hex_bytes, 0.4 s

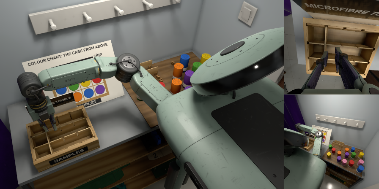R -370 801 562, 0 100 1, 84 0 54, 20. Base. Camera 1709, 2 73 69, 100 -2 0

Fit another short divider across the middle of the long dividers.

927CC36E07FF85A4F3D55800800800
